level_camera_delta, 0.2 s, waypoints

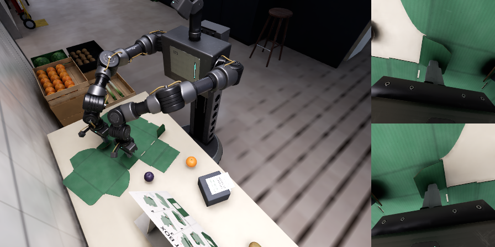R -445 882 641, 2 100 -1, -84 2 54, 0. L -293 880 544, -1 100 1, -84 -2 54, 0. Base. Camera 921, 0 75 66, 100 -1 0

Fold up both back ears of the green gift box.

R506516496501500502501 L494515504499500498500 B500500500
